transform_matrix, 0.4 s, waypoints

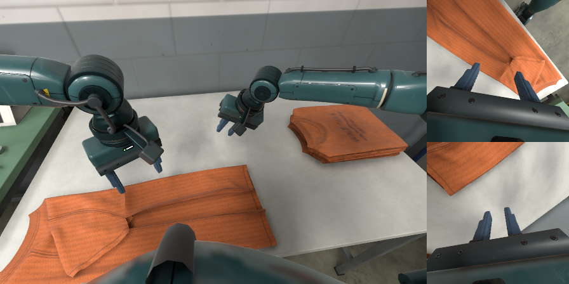R 546 -116 967, 33 33 -88, 17 90 40, 27. L 365 103 1029, 0 0 -100, -49 87 0, 71. Base. Head -9 46. Camera 109 -12 1374, 69 -10 -72, -15 -99 0
right matrix: -0.929 0.168 0.329 0.546 0.280 0.901 0.330 -0.116 -0.241 0.399 -0.885 0.967; gripper: 0.027
left matrix: -0.870 -0.494 -0.002 0.365 -0.494 0.870 0.004 0.103 0.000 0.004 -1.000 1.029; gripper: 0.071
base: 0.000 0.000 0.000
head: -0.150 0.800

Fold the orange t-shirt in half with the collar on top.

right matrix: -0.989 0.137 0.062 0.495 0.146 0.970 0.196 -0.143 -0.033 0.203 -0.979 0.956
left matrix: -0.869 -0.494 -0.002 0.365 -0.494 0.869 0.003 0.104 0.000 0.004 -1.000 1.030
head: -0.148 0.802
